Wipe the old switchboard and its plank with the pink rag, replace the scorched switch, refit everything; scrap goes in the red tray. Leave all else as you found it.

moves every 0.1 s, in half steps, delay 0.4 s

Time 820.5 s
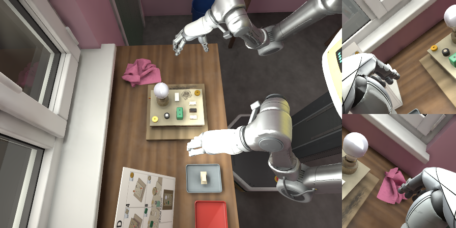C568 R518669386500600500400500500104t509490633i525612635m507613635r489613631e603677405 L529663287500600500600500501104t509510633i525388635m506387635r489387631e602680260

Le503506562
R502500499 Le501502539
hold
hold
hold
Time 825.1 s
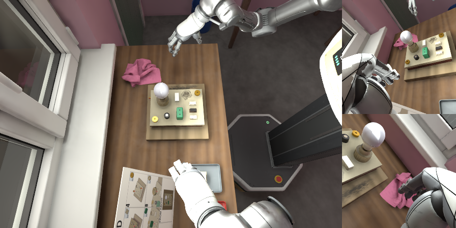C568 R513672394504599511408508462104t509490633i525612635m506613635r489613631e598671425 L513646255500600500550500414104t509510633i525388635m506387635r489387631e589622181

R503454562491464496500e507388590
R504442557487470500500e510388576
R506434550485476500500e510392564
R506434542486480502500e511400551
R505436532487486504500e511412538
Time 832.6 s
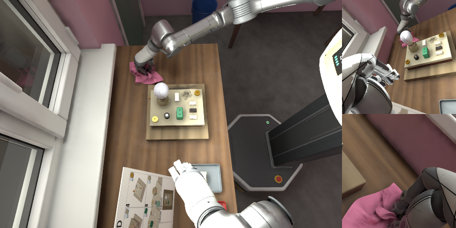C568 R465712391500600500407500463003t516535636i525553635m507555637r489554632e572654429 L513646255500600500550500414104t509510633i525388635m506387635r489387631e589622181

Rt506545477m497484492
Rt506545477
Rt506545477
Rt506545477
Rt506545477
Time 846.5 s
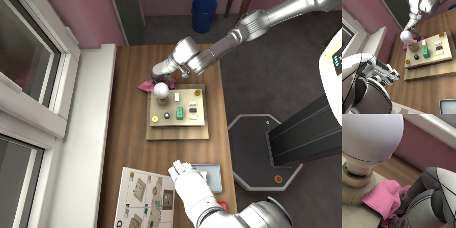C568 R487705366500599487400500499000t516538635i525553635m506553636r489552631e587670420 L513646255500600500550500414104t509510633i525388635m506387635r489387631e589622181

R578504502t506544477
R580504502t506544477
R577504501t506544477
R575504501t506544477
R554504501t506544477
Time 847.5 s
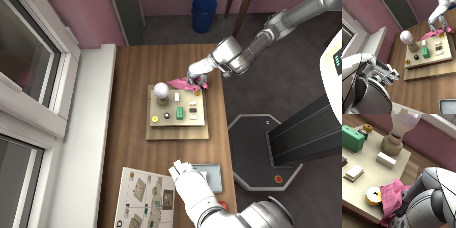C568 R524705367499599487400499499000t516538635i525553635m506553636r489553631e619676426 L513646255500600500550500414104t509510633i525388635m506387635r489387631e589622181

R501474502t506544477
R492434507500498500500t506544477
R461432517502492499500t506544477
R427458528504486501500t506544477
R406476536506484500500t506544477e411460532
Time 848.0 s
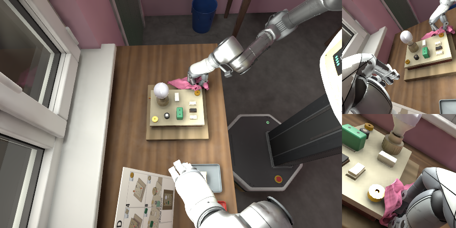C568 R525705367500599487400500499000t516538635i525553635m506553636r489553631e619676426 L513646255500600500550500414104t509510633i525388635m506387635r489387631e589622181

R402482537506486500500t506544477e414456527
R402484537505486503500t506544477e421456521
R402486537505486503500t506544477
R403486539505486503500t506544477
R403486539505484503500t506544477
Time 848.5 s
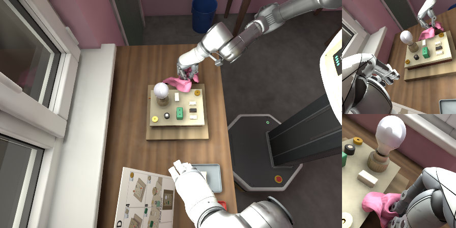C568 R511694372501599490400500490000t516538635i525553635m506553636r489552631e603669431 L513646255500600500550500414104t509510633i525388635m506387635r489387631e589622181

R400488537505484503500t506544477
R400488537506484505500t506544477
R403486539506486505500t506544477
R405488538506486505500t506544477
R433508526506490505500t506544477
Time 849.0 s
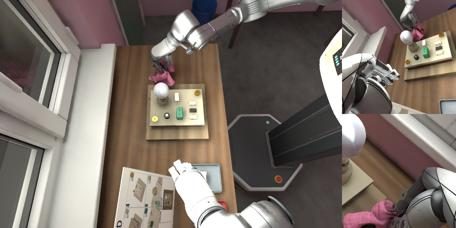C568 R484691382502600495403501476000t517538635i525553635m506553636r489552631e582657435 L513646255500600500550500414104t509510633i525388635m506387635r489387631e589622181

R474538512503496503500t506544477
R499556502t506544477
R504560501t506544477
R504562501t506544477
R502562501t506544477
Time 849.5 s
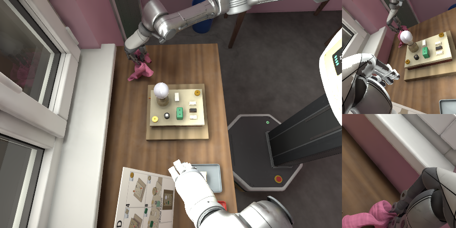C568 R459690391501600500407501464000t517539635i525553635m506553636r489552631e564645431 L513646255500600500550500414104t509510633i525388635m506387635r489387631e589622181

R502542499t504536482i495482491m499491494r500504501
R502516501t501513494i499503499m500508498r499515502
Rt498489499i500522500m500522499r500526501
Rt497481500i501526500m500521500
Rt496475501i500525499m500522500r500511499
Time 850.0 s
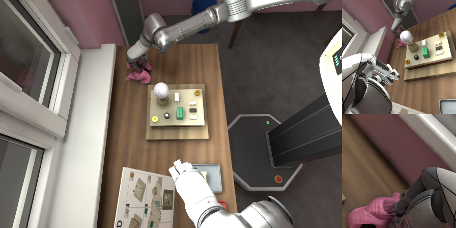C568 R458706391500600500407500463000t517539635i525553635m506553636r489552631e565650426 L513646255500600500550500414104t509510633i525388635m506387635r489387631e589622181

Rt498487500i500511499m500510500r500506499
R502498499t499496500i499502500r500504499
Rt500501500
hold
Rm500499500
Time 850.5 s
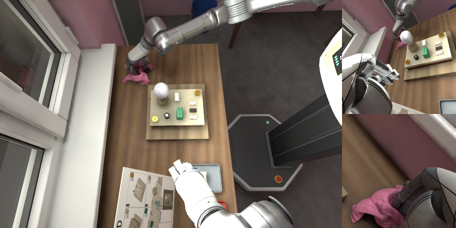C568 R458708391500600500407500464042t514522634i525581635m506579635r489577632e566651426 L513646255500600500550500414104t509510633i525388635m506387635r489387631e589622181

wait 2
R502456501
R503414497t500498500i500502500m500503500r500502500
R515406479t499494500i500506500m500506500r500506500
R531420458499498498500t499491500i500509500m500509500r500509500
R542432442t498489500i500511500m500510500r500511500
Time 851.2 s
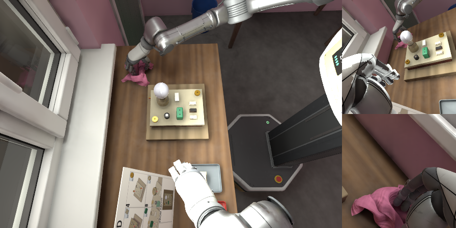C568 R458708391500600500407500464043t514521634i524580636m506580635r489581631e566651426 L513646255500600500550500414104t509510633i525388635m506387635r489387631e589622181

R545440433500498500500t498489500i500511500m500511500r500511500
R548446428t498489500i500511500m500511500r500511500
R550446427499498498500t498489500i500511500m500511500r500511500
R550446427499496498500t498489500i500511500m500511500r500511500
R550446427t498489500i500511500m500511500r500511500
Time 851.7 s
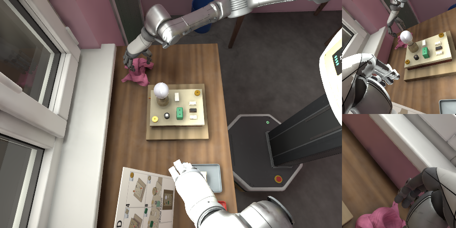C568 R463688383499600500407500463060t512513634i524589636m506589635r489590631e566648430 L513646255500600500550500414104t509510633i525388635m506387635r489387631e589622181

R550446427t499491499i500509499m500510500r500509500
R550444427499498498500
R552444427
R547450432r500501500
R529468458
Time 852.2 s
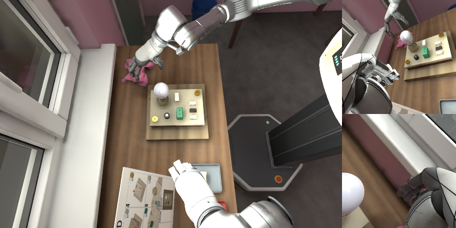C568 R476673363499600500408499461096t509495634i525608636m506606635r489607631e565650427 L513646255500600500550500414104t509510633i525388635m506387635r489387631e589622181

R513486486
R504498499499498498500
hold
hold
Rr500498500
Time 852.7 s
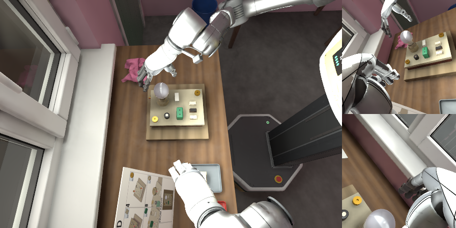C568 R487661346499600500408499461104t509490633i525612635m506613635r489613631e560650418 L513646255500600500550500414104t509510633i525388635m506387635r489387631e589622181

Ri501500500r499479500
Rr499445485
Rr500436457
Rr501454443
Rr502483456
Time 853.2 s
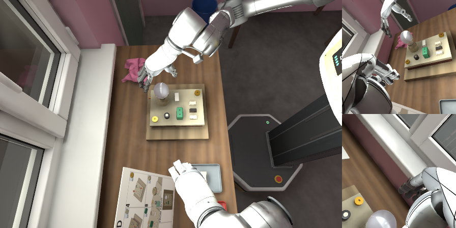C568 R487661346500600500408500460104t509490633i525612635m506613635r488608632e559650418 L513646255500600500550500414104t509510633i525388635m506387635r489387631e589622181

hold
Rr501500494
R503502503t501505501i500496501m500498500
R502530501t501508501i500493501m500494500e510508505
R501558502t502511501i500490500m500491500
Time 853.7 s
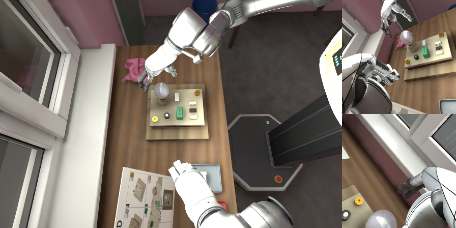C568 R487661346500600500408500460104t509490633i526612635m506613635r489543575e559650418 L513646255500600500550500414104t509510633i525388635m506387635r489387631e589622181

R501560502t502511500i500490500m500490500
R502546501t501509500i500490500m501489500
R502524501t501503500i500496500m501495500
Rt500502500i500497500m500495500
Rt500506500m500499500r500500499
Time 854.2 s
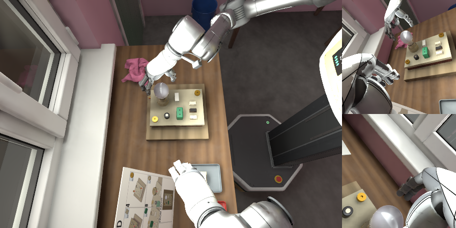C568 R487669346500600500408501460088t510500634i525603636m506605635r490543572e562652419 L513646255500600500550500414104t509510633i525388635m506387635r489387631e589622181

Rt500501500
Rt500503500i500496500m500496500
R502500501t501504500i500493500m500493500
Rt501508500i500490500m500490500r500500501
Rt502511500i500490500m500489500
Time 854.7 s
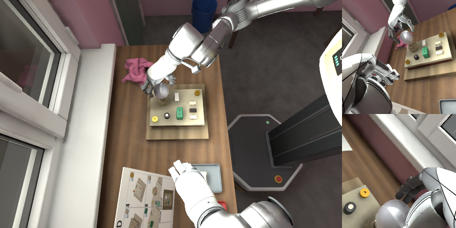C568 R487674346500600500408500460072t512508634i525596636m507597635r490543571e564654419 L513646255500600500550500414104t509510633i525388635m506387635r489387631e589622181

Rt502511500i500489500m500489500
Rt502510500i500501500m500489500
R503498503t500504499i500498499m500499499r500500499
Rt500511498i499495499m500496498r500500497
Rt501516497i499490499m500493497
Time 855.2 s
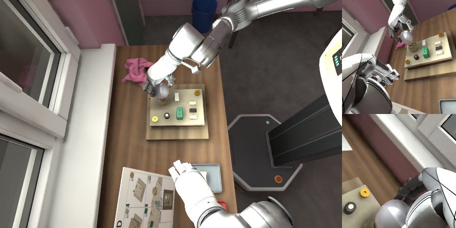C568 R487674346500600500408500460054t513516634i526587636m507586635r490543572e564654419 L513646255500600500550500414104t509510633i525388635m506387635r489387631e589622181

Rt501515498r500500497
Rt501517498i499489499m500490498r500500497
Rt501516498r500500497
Rt501517498r500500497
Rt501517497r500500497
R502498501501494502500t501517497r500501497
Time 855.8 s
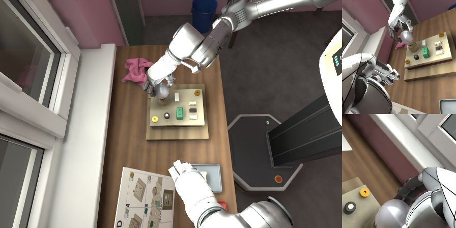C568 R487674346500600500408500460052t513517634i526586635m507585635r490543568e565654419 L513646255500600500550500414104t509510633i525388635m506387635r489387631e589622181

R502498501501468502500t501517497r500501497
R503498503500440500500t501517497
R501498504499428498500t501517497r499501498
R501498504498430501500t501517497
R501498504498446501500t501517497r500501499
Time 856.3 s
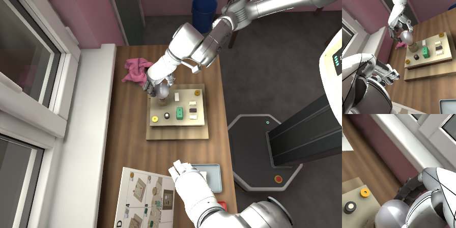C568 R487674346499600501410500456052t513517634i526586635m507585635r490544563e564654419 L513646255500600500550500414104t509510633i525388635m506387635r489387631e589622181

R503498503498466499500t501517497r500502499
R502492501499484498500t501517498
R502486501t501517498
R503478503t501517497
R503470503t501518497
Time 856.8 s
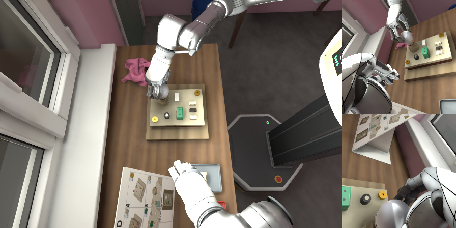C568 R487674346499600500448500415052t513517634i526586635m507585635r489545561e560643428 L513646255500600500550500414104t509510633i525388635m506387635r489387631e589622181

R502466501t501518497
R501466502t501517497
R502478501t501518497
Rt501518497
Rt501518497
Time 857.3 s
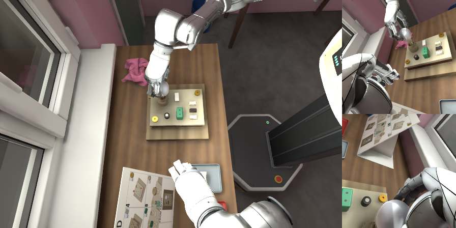C568 R487669346500600500451500413052t513517634i526585635m507584635r489547560e558640429 L513646255500600500550500414104t509510633i525388635m506387635r489387631e589622181

Rt501518497
R499494498t501518497
R488480481t501518497
R476472459t501518497
R464494440t501518497
R455522425498500501500t501518497
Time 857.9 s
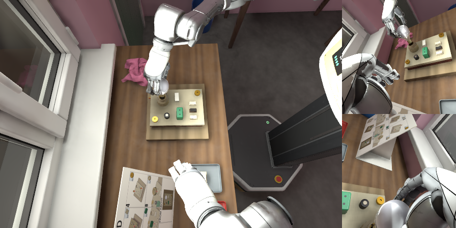C568 R487666346500600500451500413052t513517634i526585635m507584635r489547560e557638430 L513646255500600500550500414104t509510633i525388635m506387635r489387631e589622181

R454536420498500501500t501518497
R454538422t501518497
R457538423t501518497
R457538423t501518497
R454538422498502501500t501518497
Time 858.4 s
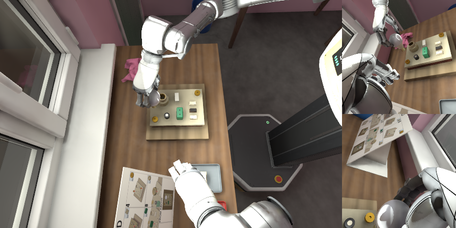C568 R478666331501600500452500413052t513517634i526585635m507584635r489547560e548636418 L513646255500600500550500414104t509510633i525388635m506387635r489387631e589622181

R454540422t501518497
R455542424t501518497
R457546429t501518497
R470562448t501518497
R486574473t501518497
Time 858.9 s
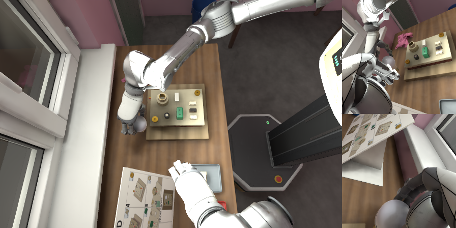C568 R465677309503600499451501413052t513517634i526585635m507584635r489547560e540635393 L513646255500600500550500414104t509510633i525388635m506387635r489387631e589622181

R496558493t501518497
R500530500t501513498i499493499m500494499
R503510503499500502500t500504500i500498500m500498500
Rt500499500i500501500m500501500
hold
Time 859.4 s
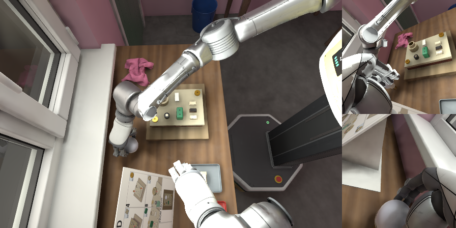C568 R456693295502600499451501413052t513517634i526585635m507584635r489547560e538630367 L513646255500600500550500414104t509510633i525388635m506387635r489387631e589622181

Ri500501500m500501500
Rt500499500i500501500m500501500
Rt500497500i500503500m500503500
Rt499493500i500506500m500506500r500499503
Rt499492500i500508500m500509500r500497506
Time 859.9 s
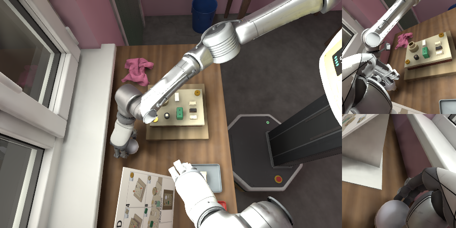C568 R456696295501600499451500413055t513515634i526587636m507586635r489547560e539631364 L513646255500600500550500414104t509510633i525388635m506387635r489387631e589622181

Rr500497507
Rr500498507
Rr500499505
hold
Rr500500502
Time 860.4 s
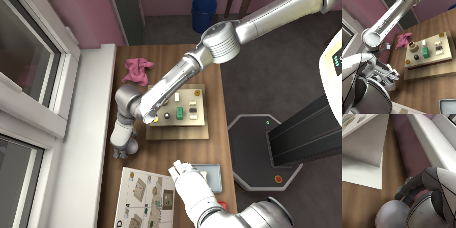C568 R456696295501600499451500413069t512508634i526594636m507593635r489545564e539631365 L513646255500600500550500414104t509510633i525388635m506387635r489387631e589622181

hold
hold
hold
hold
R507494502
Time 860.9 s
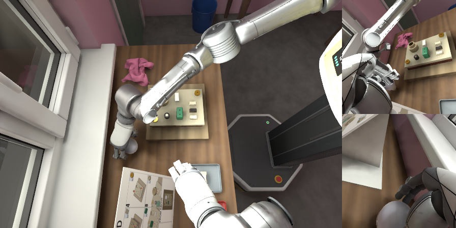C568 R456696295501600499451500413073t511506634i526595636m507596635r489543571e539631365 L513646255500600500550500414104t509510633i525388635m506387635r489387631e589622181

hold
R506496505
hold
hold
R504450501
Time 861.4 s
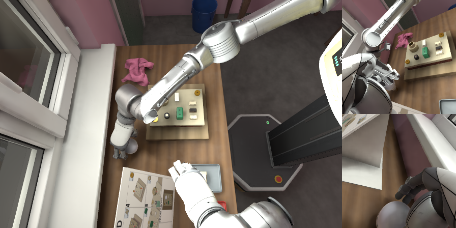C568 R456695295501600499451500413073t511506634i526595636m507596635r489543571e539631365 L513646255500600500550500414104t509510633i525388635m506387635r489387631e589622181

R506408507500502500500t500501500i500499500m500498500
R523416535500518500500t501504500i500495500m500495500
R541450563500534500500
R554478584500544500500t501504500m500496500
R558494593499548498500t500502500
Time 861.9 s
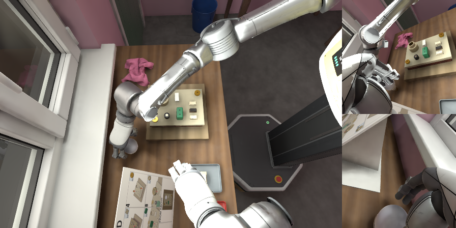C568 R456689295501600499451499413073t511506634i526595636m507596635r489543571e539631367 L513646255500600500550500414104t509510633i525388635m506387635r489387631e589622181

R558504592499552498500t500508500i499496500m499496500r500500498
R553504582499558498500t500501500i500499500m499500500r501500500
R547504570501566498500
R540504559504572499500r500500501
R535502555504576499500t500499500i500501500
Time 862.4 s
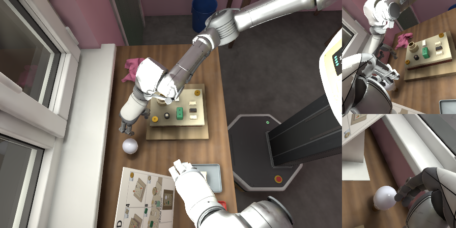C568 R468679314500600498424499435063t512511634i526591636m507590635r489543571e545643392 L513646255500600500550500414104t509510633i525388635m506387635r489387631e589622181

R535502555502578499500m501500500e528532475
R536502554502580499500e524526468
R535502556504580499500e520524461
R535502555504578499500e516520456
R533502549504572499500e512516457
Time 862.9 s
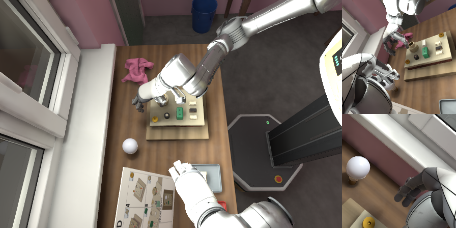C568 R479680331500600498400500495062t512512634i526590636m506590635r489543571e559658398 L513646255500600500550500414104t509510633i525388635m506387635r489387631e589622181

R523500531503546497500
hold
R503498503502504499500
hold
hold
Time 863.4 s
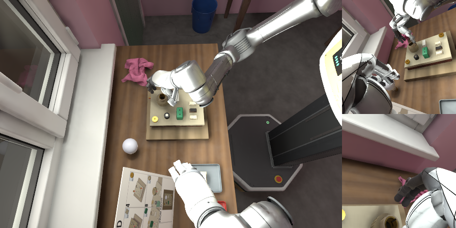C568 R487681345499600499420500559062t512512634i526590636m507590635r489543571e566665389 L513646255500600500550500414104t509510633i525388635m506387635r489387631e589622181

hold
hold
R501500502
R499500502
hold
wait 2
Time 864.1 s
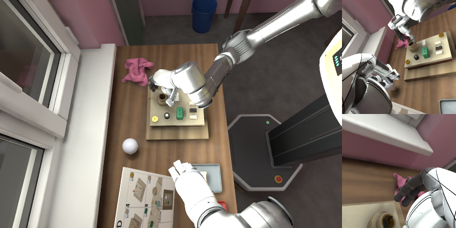C568 R488681345500600500422500562062t512512634i526590636m507590635r489543571e566665387 L513646255500600500550500414104t509510633i525388635m506387635r489387631e589622181

R502510501500512500500
R502520501500524500500
R502526501500528500500
R502526501500528500500
R502530501500524500500
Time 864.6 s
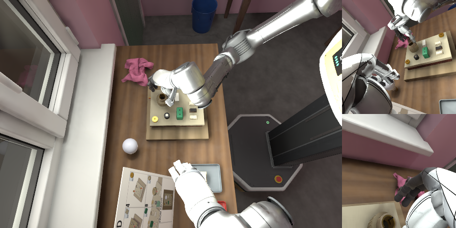C568 R487682345500600500423500563062t512512634i526590636m507590635r489543571e565665387 L513646255500600500550500414104t509510633i525388635m506387635r489387631e589622181

R502534501502516501500
R502536501501508502500
R503530503
R503518503500500500500
hold
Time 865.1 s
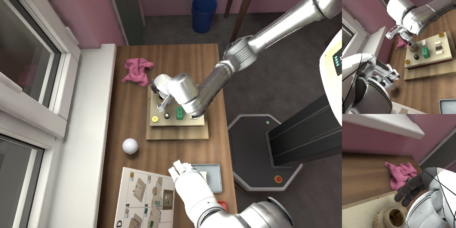C568 R487690345500600500440500580062t512512634i526590636m507590635r489543571e567666380 L513646255500600500550500414104t509510633i525388635m506387635r489387631e589622181

hold
Rt500502500i500498500m500498500
Rt501505500i500495500m500495500
Rt501508500i500492500m500491500
R502500501t502510500i500490500m500489500
Rt502511500i500489500m500489500
Rt502510500i500499500m499500500
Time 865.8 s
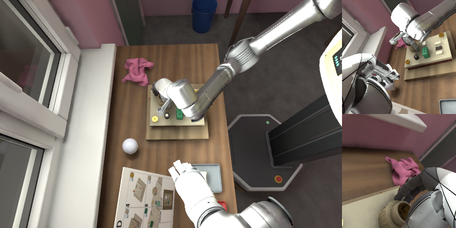C568 R487695345500600500441500581061t512512634i526590636m507590635r489543571e569667379 L513646255500600500550500414104t509510633i525388635m506387635r489387631e589622181

Rt500504499i499497499m499497498r500500499
R502500501t501512497i499494498m499494497r500500497
Rt501516496i499489498m500489497
Rt501517497r500500497
Rt501518497i499489499m500490498r500500497
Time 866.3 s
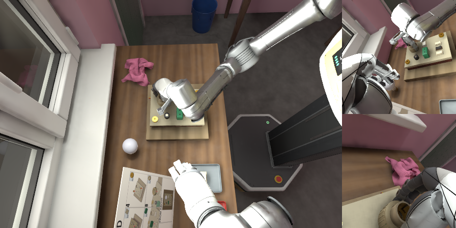C568 R487695345500600500442499581045t513520635i526581636m507581636r489543571e569667379 L513646255500600500550500414104t509510633i525388635m506387635r489387631e589622181

Rt501518497r500500497
Rt501518496r500500497
R502498501500492500500t501518496r500501497e495496512
R502498501500454500500t501518497r500501497e502502556
R501498502500414500500t501518497r500501497
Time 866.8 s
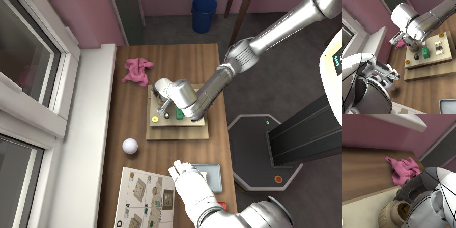C568 R487695345500600500441500581044t514521634i526581636m507580635r489543567e569667379 L513646255500600500550500414104t509510633i525388635m506387635r489387631e589622181

R501498504498394499500t501518497
R503498503498390499500t501519496i499490498r500501498e508478627
R503498503498390501500t501519496
R503498503498388501500t501519496r500502499
R503498503498388499500t500519496
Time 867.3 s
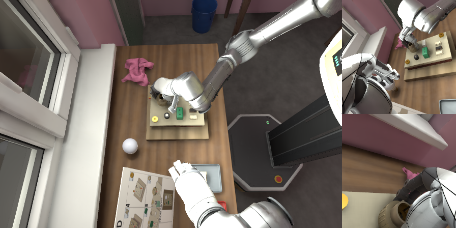C568 R487695346500600501413499549044t514520634i526580636m506580635r489544562e570668390 L513646255500600500550500414104t509510633i525388635m506387635r489387631e589622181

R503498503498390499500t500518496
R501500504498390499500t500518496
R501500504497390497500t500518496
R502500506499390496500t500518496
R499500504499390496500t500518496
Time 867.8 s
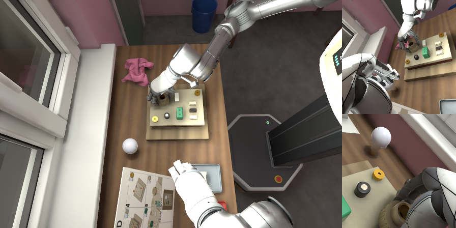C568 R487695346499600502414500449043t514521634i526581636m506580635r489547560e569657421 L513646255500600500550500414104t509510633i525388635m506387635r489387631e589622181

R499498504499390496500t500518496
R501498502499390498500t500518497
R501498502501390498500t500517497
R501498502501396498500t500513498i499492499m500493499
R501498502501432498500t500504500i500497500m500497500
